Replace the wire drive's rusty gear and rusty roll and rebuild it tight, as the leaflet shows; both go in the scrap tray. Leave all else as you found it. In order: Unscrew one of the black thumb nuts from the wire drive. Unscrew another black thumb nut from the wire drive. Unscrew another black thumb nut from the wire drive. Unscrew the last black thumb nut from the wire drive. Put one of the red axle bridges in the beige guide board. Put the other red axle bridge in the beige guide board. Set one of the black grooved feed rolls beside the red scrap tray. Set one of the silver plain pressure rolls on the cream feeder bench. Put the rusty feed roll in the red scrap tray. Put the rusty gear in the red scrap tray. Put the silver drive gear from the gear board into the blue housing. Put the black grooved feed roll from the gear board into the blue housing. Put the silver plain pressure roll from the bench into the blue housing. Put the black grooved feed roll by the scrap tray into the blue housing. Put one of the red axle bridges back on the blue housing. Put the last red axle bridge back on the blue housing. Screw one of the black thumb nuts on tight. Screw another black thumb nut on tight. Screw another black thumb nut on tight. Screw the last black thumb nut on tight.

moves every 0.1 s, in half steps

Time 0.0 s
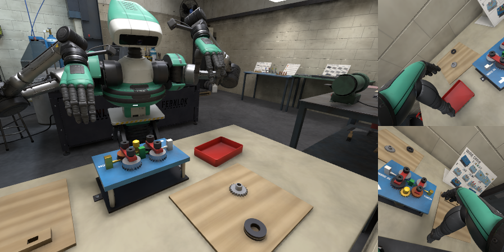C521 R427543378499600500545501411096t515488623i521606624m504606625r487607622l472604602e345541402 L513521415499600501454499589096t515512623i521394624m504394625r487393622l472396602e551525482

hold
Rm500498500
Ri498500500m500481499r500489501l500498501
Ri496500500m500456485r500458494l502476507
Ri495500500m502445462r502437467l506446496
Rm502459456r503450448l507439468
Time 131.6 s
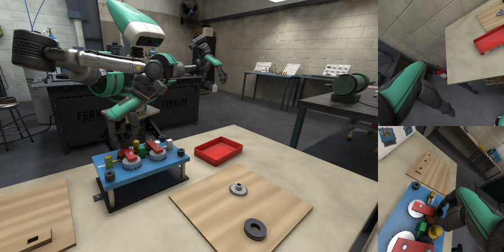C521 R453563370500600502411501454008t515530624i517562626m507544567r490540559l479540554e394503386 L533534503500600500417500556096t515512623i521394624m504394625r487393622l472396602e521523594

R500498498500428500500m500500497r500501498l500501498
R500500500500398500500
R500500500500388498500t504520494m500501497r499501498l500501498e410576508
R502498502500388498500
R500498502500388500500
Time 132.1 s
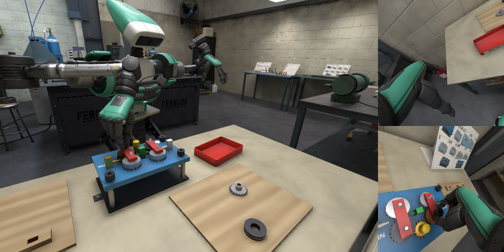C521 R453563369499600502485502401009t514530624i517562626m507545563r490541556l479542551e375517388 L533534503500600500417500556096t515512623i521394624m504394625r487393622l472396602e520522594

R502498502498388500500t504520493r500502499l500500499
R500498502500388498500
R500498502500388498500
R500498504500388498500e457558545
R500498504500388500500
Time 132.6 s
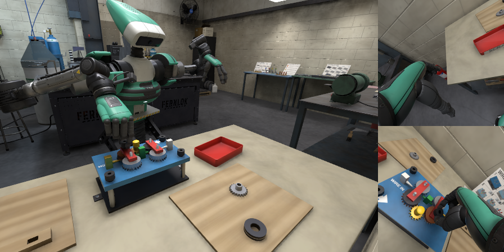C521 R453563369499600500577501436009t515530624i517563626m507545563r490543556l478541550e356537400 L533534503500600500417500555096t515512623i521394624m504394625r487393622l472396602e520523594

R500498504502386500500e491520511
R500496504502386500500t505519494i502477491
R498496502502388498500
R498496504502388500500
R498496504502386500500
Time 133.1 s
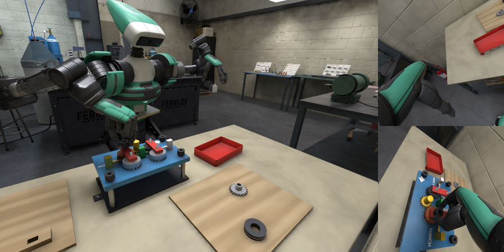C521 R454562369501600499594500533009t518530624i515563626m507545562r490543556l478541550e359534397 L534534503500600500417500555096t515512623i521394624m504394625r487393622l472396602e521523594

R498496502504386502500
R498496502502388502500
R498496504502388502500t501519494
R496494502502386502500
R496494500500386502500
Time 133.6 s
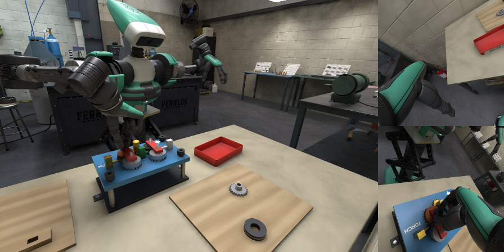C521 R454562369502600500519499598009t517530624i515563626m507545562r490543556l478541550e379517386 L534534503500600500417500555096t515512623i521394624m504394625r487393622l472396602e521523594

R498496500500388502500
R498496500500388502500e580466491
R498494500500388502500e568454500
R498486500498416502500e547450507
R498474500500460502500e525456509
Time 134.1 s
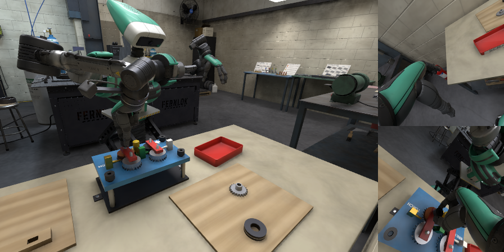C521 R454560369502600501436500577009t517530624i515562626m507545562r490543556l478541550e397506385 L534534503500600500417500556096t515512623i521394624m504394625r487393622l472396602e521523594

R498476500t501520493e507470509
hold
R500498500
hold
hold
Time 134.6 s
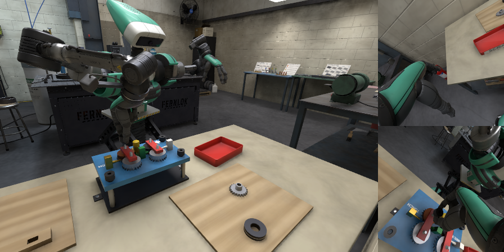C521 R454558369501600502435499576009t517530624i515562626m507545562r490543556l478541550e399502386 L533534503500600500417500556096t515512623i521394624m504394625r487393622l472396602e521523594

hold
R490500501498540500500e467526496
R478500500498580500500t500520493e439548493
R472500497500596500500e419558499
R472500497502598498500
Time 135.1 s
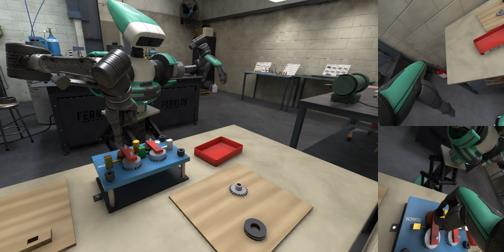C521 R450558369501600500485500599009t515530624i515562626m507545562r490543556l478541550e388510385 L533534503500600500417500556096t515512623i521394624m504394625r487393622l472396602e521523594

R472500499502598498500
R474498501500598500500
R474498501500598500500
R474500501502598500500
R474502499502596500500
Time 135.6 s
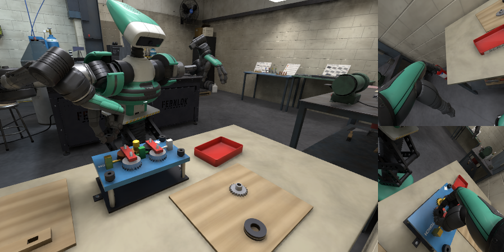C521 R442558369501600500568499573009t515530624i515562626m507545562r490543556l478541550e365527393 L533534503500600500417500556096t515512623i521394624m504394625r487393622l472396602e521523594

R474502499500596500500e436580556
R474502501500598500500e442576561
R476506503500596500500e449566564
R476514501500580500500e460548557
R478522500500562500500e469536550
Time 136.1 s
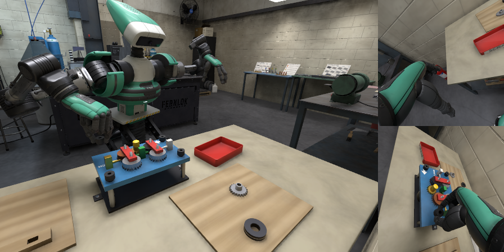C521 R436561369500600500600500500009t515530624i515562626m507545562r490543556l478541550e350545408 L533534503500600500417500556096t515512623i521394624m504394625r487393622l472396602e521523594

R484540500500536500500e478526539
R490554499e483516530
R496550500e490512519
R500534500e493508513
R500518500
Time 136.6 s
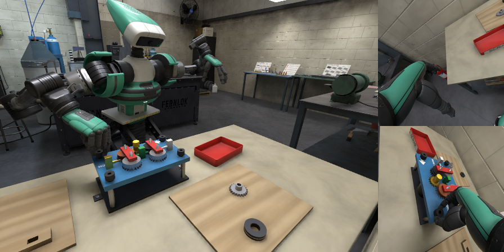C521 R434572369500600500599500490009t515530624i515562626m507545562r490543556l478541550e346549415 L533534503500600500417500556096t515512623i521394624m504394625r487393622l472396602e521523594

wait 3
Rt502515496i503483495
R500500500t501505499i501494499
R500498500t500499500i500501500
R500498500t500499500
R500496500t500498500i500502500
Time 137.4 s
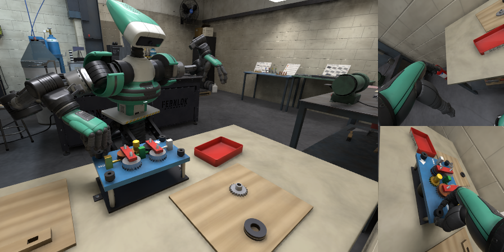C521 R434572369500600500599500490012t514527624i515564626m507545562r490543556l478541550e346549415 L533534503500600500417500556096t515512623i521394624m504394625r487393622l472396602e521523594

R500494500t500498500i499502500
R500488500t500495499i499507499m500500502r500499501l500499501
R500480500500504500500t501490500i500511499r500499502l500499503
R504464500500522500500t500486500i500514499m500499507r500498506l501498506
R510450499500540500500t500484500i500516500r500499504
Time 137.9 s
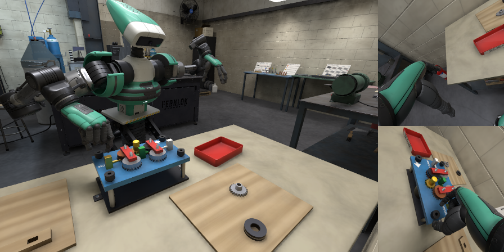C521 R434565368500600500598500479031t515515624i515578625m507544567r490541560l478540555e346548414 L533534503500600500417500556096t515512623i521394624m504394625r487393622l472396602e521523594

R532452494500554500500t500483500i500516500m499500506r500497504e509482477
R557464490500562500500t500482500i500517500m499499505r500499505l500500502e525468455
R579482483500570500500t500486500i500513500e537448437
R589494482500574500500t500493500r500501503l500500502e550432428
R575500486498562498500t501498500m500500501
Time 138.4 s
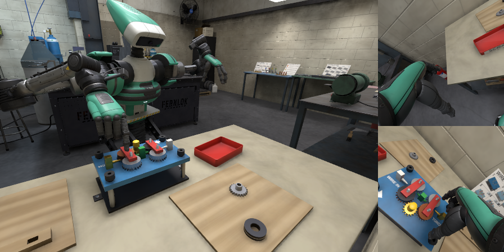C521 R452559365499600501569501428062t514494624i515599625m506543573r490540565l478539558e354537402 L533534503500600500417500555096t515512623i521394624m504394625r487393622l472396602e521523594

R553498490498544498500l500500502
R526502495500524500500
hold
R500500500l501500500
hold
R500502500
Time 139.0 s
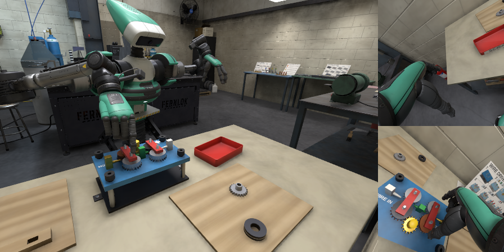C521 R457559364500600500557501418062t515494624i515599626m506543574r490540566l479539560e360530395 L533534503500600500417500556096t515512623i521394624m504394625r487393622l472396602e520522594

R500518500
R500534502
R500534502
R500526500
R500514500
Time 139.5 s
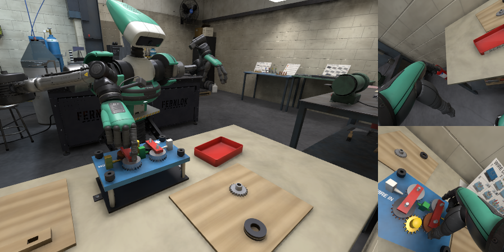C521 R457565364499600500558501418062t515494624i515599626m506543574r490540566l479539559e359531396 L533534503500600500417500556096t515512623i521394624m504394625r487393622l472396602e520522594

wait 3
Rt500505500i501496500
hold
Ri500496500
Rt500504500i500496500
Rt500504500i500496500
Rt500504500i500496500
hold
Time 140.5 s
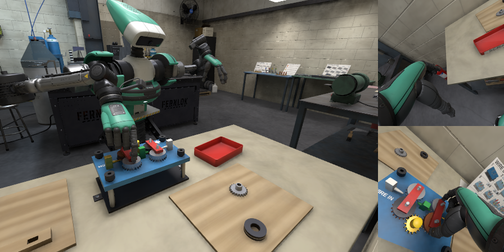C521 R457567364499600500557501418052t515501624i515593625m506543574r490540566l479539559e359531396 L533534503500600500417500556096t515512623i521394624m504394625r487393622l472396602e520522594

Rt500510501i500490501m500500498r500500498l500500498
Rt500517501i501483501m500500497r500500497
Rt500518501i501482501l501500497
Rt500519500i501482500m500500497r500500497
Rm501500497r500500497l501500498
Rt501518500m501500497l500500498
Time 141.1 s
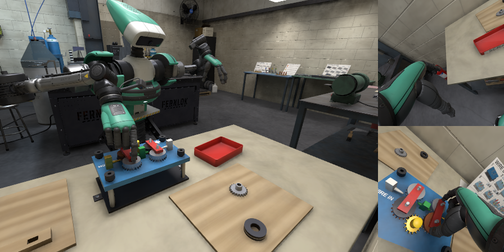C521 R457567364499600500557501418050t515502625i515591626m507543568r490540561l479539555e359531396 L533534503500600500417500556096t515512623i521394624m504394625r487393622l472396602e520522594

Rm500500497r500500497l500500498
hold
R500498500m500500497r500501497l500501498
R500494500
R500486500
R498476500m500501498r499501499l500501498
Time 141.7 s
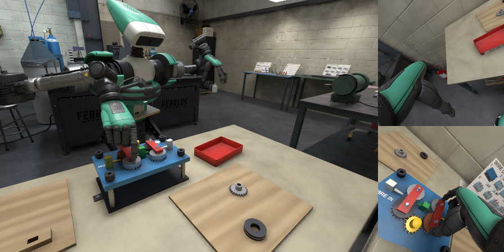C521 R457565364500600500557501418051t515502625i515591626m507543565r490541557l479540553e359531396 L533534503500600500417500556096t515512623i521394624m504394625r487393622l472396602e520522594

R498470500
R500468500
R500476500m500501499r500501499l500501499
R500488502
hold
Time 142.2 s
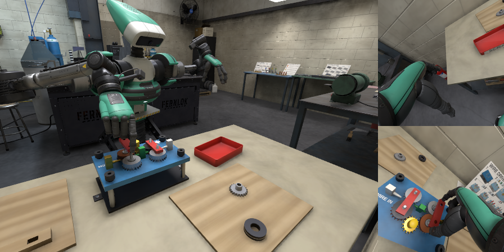C521 R457559364500600500557501418051t515502625i515591626m507545563r490542556l478542551e360530396 L533534503500600500417500556096t515512623i521394624m504394625r487393622l472396602e520522594

hold
hold
R481498488
R457496477e472532523
R431494463
R414494453
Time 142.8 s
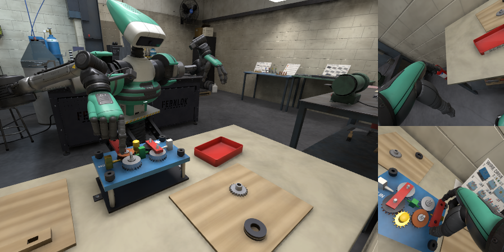C521 R449559360500600500558500418051t515502625i515591626m507545563r490542556l478542550e356535400 L534534503500600500417500556096t515512623i521394624m504394625r487393622l472396602e521523594

R408500448
R408510450e467540546
R410526452e471544548
R414542453500500500500
R423556456
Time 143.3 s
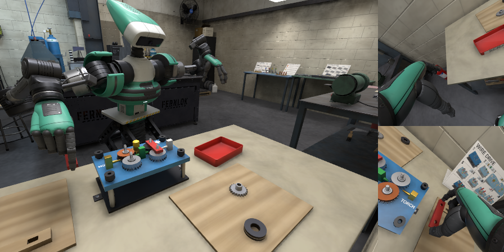C521 R424564346500600501558500418051t515502625i515591626m507545563r490542556l478542550e347546412 L533534503500600500417500556096t515512623i521394624m504394625r487393622l472396602e521523594

R427568462
R436574465e484524538
R444578468e491522529
R461576478e495522525
R479572490
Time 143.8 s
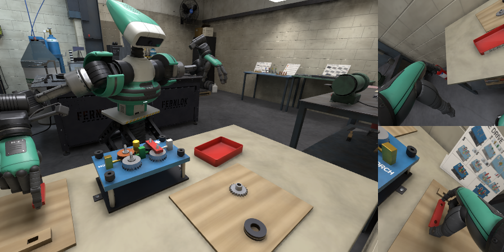C521 R409582338500600501558501418051t515502625i515591626m507545563r490542556l478542550e343551421 L533534503500600500417500556096t515512623i521394624m504394625r487393622l472396602e521523594

R494554497
R498536500
R500516500
hold
R500502500
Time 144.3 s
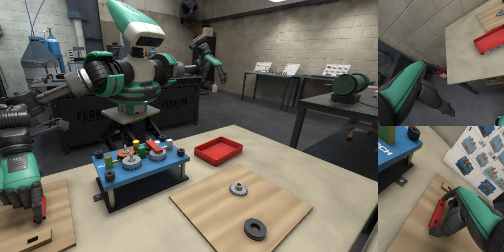C521 R407592337500600500558500418052t515502625i515592625m507545563r490543556l478542550e343552423 L533534503500600500417500556096t515512623i521394624m504394625r487393622l472396602e521523594

hold
Rt501514500i500487500r500501500
Rt500505500i500496500r500501500
R500500500t500499500i500501500r500499500
R500498500t500499500i500501500r500499500
Rt500498500i500501500
R500496500t500498500i500502500
R500494502t500495500i500505500m500499502r500500501l500499501
R500488502m500499505r500499502l500499503
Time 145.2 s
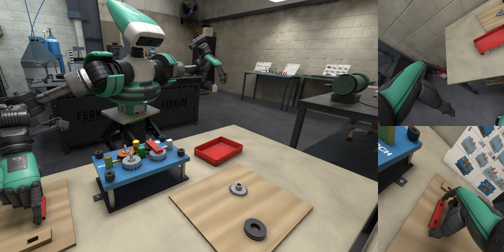C521 R407592337500600500558500418058t515498625i515596625m507545563r490542556l478542551e342552423 L533534503500600500417500556096t515512623i521394624m504394625r487393622l472396602e521523594

R502478500m500500506r500499506l501498506
R504458502m500500506r500499505l500499504e503500494
R511440507m500500506
R528426517m500499505r500500502l500500502
R547420527r500500502
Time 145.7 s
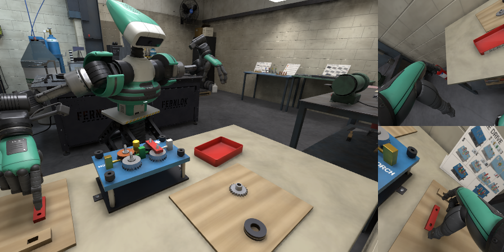C521 R410579339500600500558500418062t515495625i515599625m507544573r490541562l478540556e343550420 L533534503500600500417500556096t515512623i521394624m504394625r487393622l472396602e521523594

R558422536r500500502e513484468
R565428539r500500502l500500502e520484462
R573438542r500500502e520480460
R578448546l501500501
R582462549l501499501
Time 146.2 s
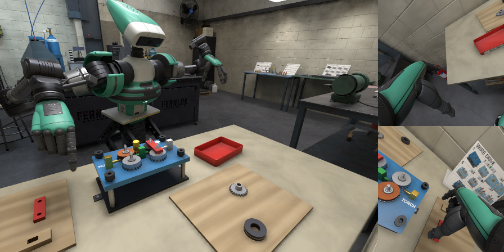C521 R429561350500600500557500418061t515495625i515599625m507544574r490541565l478540559e348544411 L533534503500600500417500556096t515512623i521394624m504394625r487393622l472396602e521523594

R588476550
R590490552
R590500552
R590502552
R591504554
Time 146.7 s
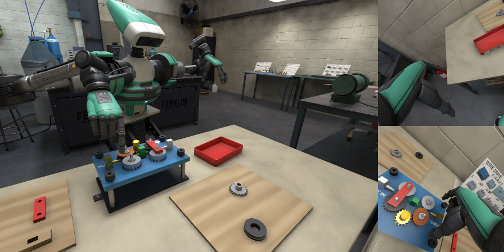C521 R453558363499600500557501418061t515495625i515599625m507544574r490541566l479539560e358532398 L533534503500600500417500556096t515512623i521394624m504394625r487393622l472396602e521523594

R588504552
R584504549
R569502541
R548500529
R524500515
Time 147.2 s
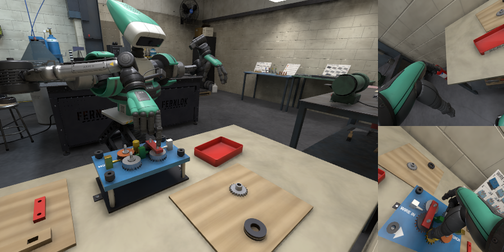C521 R472559375499600500557501418061t515495625i515599625m507544574r490541566l479539560e373520388 L534534503500600500417500556096t515512623i521394624m504394625r487393622l472396602e521523594

hold
hold
hold
R500516498
R500532498
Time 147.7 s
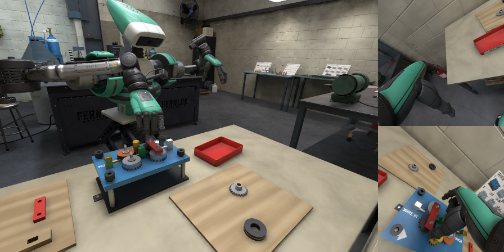C521 R473559375500600500558500418061t515495625i515599625m507544574r490541566l479539560e374520388 L533534503500600500417500556096t515512623i521394624m504394625r487393622l472396602e521523594

R498534500
R498526500
R500514500
hold
hold
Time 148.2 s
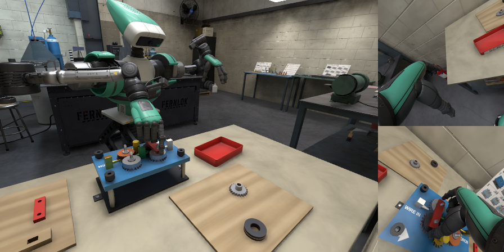C521 R473566375500600500558500418061t515495625i515599625m507544574r490541566l479539560e374522388 L533534503500600500417500556096t515512623i521394624m504394625r487393622l472396602e521523594

hold
Rt500505500i500494500
hold
Ri500495500
Rt500504500i500495500
Rt500504500i500494500
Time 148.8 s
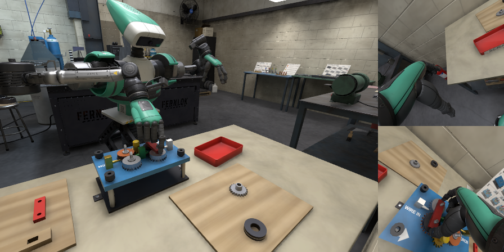C521 R473566375500600500558500418053t515500624i515592625m507544574r490541566l479539560e374521388 L533534503500600500417500556096t515512623i521394624m504394625r487393622l472396602e521523594

Rt500503500i500496500
Rt500510501i501490501m500500498r500500498l500500498
Rt500517501i501483501m500500497r500500497
Rt500519501i501482501m500500497l501500497
Rt501519500i501481500m500500497r500500497
